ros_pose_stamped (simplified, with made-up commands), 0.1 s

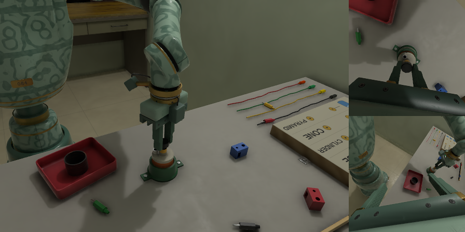R 435 -84 294, -19 72 -66, 72 56 41, 110. L 599 255 98, 0 0 -100, -35 94 0, 27. Base. Camera 1016 7 484, -70 46 -54, 52 85 5
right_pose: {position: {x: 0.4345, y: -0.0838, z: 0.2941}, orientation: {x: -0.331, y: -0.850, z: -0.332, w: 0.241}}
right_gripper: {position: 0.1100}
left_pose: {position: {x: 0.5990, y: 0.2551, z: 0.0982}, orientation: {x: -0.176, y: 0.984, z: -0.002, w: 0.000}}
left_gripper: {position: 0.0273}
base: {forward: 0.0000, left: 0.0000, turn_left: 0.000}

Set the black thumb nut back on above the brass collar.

right_pose: {position: {x: 0.4353, y: -0.0837, z: 0.2938}, orientation: {x: -0.331, y: -0.850, z: -0.332, w: 0.241}}
left_pose: {position: {x: 0.6003, y: 0.2556, z: 0.0967}, orientation: {x: -0.172, y: 0.985, z: 0.008, w: -0.001}}
left_gripper: {position: 0.0403}
base: {forward: -0.0001, left: -0.0001, turn_left: 0.000}
